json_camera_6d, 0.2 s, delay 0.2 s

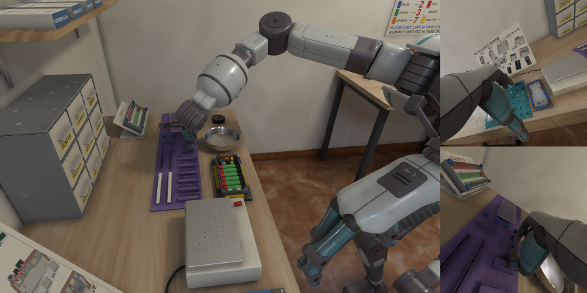R -116 -15 1102, 0 73 69, -3 -69 73, 6, tips 24 39 133, 27 77 135, 9 54 93. L 192 154 399, 0 83 56, 95 -18 26, 119, tips 22 14 152, 30 -130 154, 6 -130 154. Base. Camera 621, 0 -83 -56
{"right": {"position": [-0.116, -0.015, 1.102], "rotation": [-1.000, 0.021, -0.023, -0.031, -0.688, 0.725], "gripper": 0.006, "thumb": [0.024, 0.039, 0.133], "index": [0.027, 0.077, 0.135], "middle": [0.009, 0.054, 0.093]}, "left": {"position": [0.192, 0.154, 0.399], "rotation": [-0.315, -0.531, 0.787, 0.949, -0.177, 0.260], "gripper": 0.119, "thumb": [0.022, 0.014, 0.152], "index": [0.030, -0.130, 0.154], "middle": [0.006, -0.130, 0.154]}, "base": [0.000, 0.000, 0.000]}

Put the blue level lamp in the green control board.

{"right": {"position": [-0.116, -0.014, 1.102], "rotation": [-0.999, 0.019, -0.025, -0.032, -0.687, 0.726], "gripper": 0.002, "thumb": [0.024, 0.043, 0.134], "index": [0.027, 0.074, 0.135], "middle": [0.009, 0.054, 0.093]}, "left": {"position": [0.193, 0.154, 0.399], "rotation": [-0.314, -0.532, 0.786, 0.949, -0.176, 0.260], "gripper": 0.119, "thumb": [0.022, 0.014, 0.152], "index": [0.030, -0.130, 0.154], "middle": [0.006, -0.130, 0.154]}, "base": [0.000, 0.000, 0.000]}
